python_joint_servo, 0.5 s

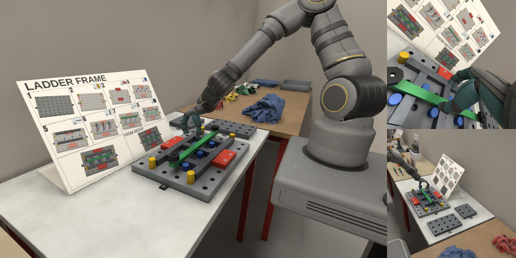R joints 45 31 59 127 81 -38 -75, 481 30 102, 0 -1 -100, 95 -30 1, 46, tips 13 10 105, 20 69 106, 6 69 105. Torso joints 589. Base. Camera 141 614 388, 46 -81 -37, -86 -51 3
arm.servo_j([0.783, 0.549, 1.025, 2.214, 1.416, -0.663, -1.306])
arm.gripper.move(0.046)
arm.move_thumb(0.013, 0.010, 0.105)
arm.move_index(0.020, 0.069, 0.106)
arm.move_middle(0.006, 0.069, 0.105)
torso.move(0.589)
base.move(0.000, 0.000, 0.000)

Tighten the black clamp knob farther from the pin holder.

arm.servo_j([0.796, 0.577, 1.065, 2.207, 1.370, -0.455, -1.610])
arm.gripper.move(0.045)
arm.move_thumb(0.012, 0.010, 0.104)
arm.move_index(0.020, 0.068, 0.106)
arm.move_middle(0.006, 0.068, 0.105)
